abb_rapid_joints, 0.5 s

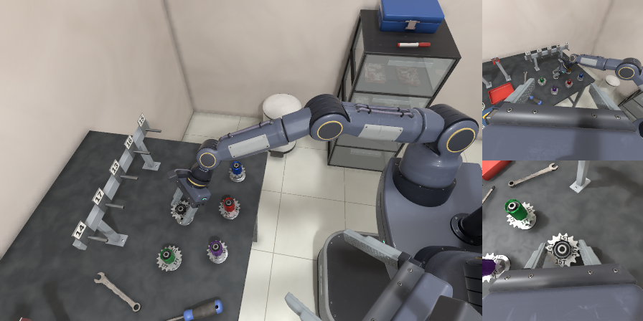R joints -14 81 -15 31 24 42 132, 775 26 53, 45 44 -78, 70 -72 0, 63. L joints 4 -18 -11 105 38 57 105, 418 258 441, 70 -57 -43, -63 -77 0, 110. Torso joints 495. Camera 491 369 825, 13 -58 -81, -99 -14 -6
T_ROB_R: MoveAbsJ [-14.4,81.2,-14.9,30.8,24.2,41.5,132.3], vmax, fine, tool0;
T_ROB_R: g_MoveTo 63.1;
T_ROB_L: MoveAbsJ [4.1,-17.6,-11.0,104.5,38.3,56.8,104.8], vmax, fine, tool0;
T_ROB_L: g_MoveTo 110.0;
Set_torso [494.7];

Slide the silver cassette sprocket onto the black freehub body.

T_ROB_R: MoveAbsJ [-13.7,83.0,-14.5,30.1,24.4,40.4,131.5], vmax, fine, tool0;
T_ROB_R: g_MoveTo 53.3;
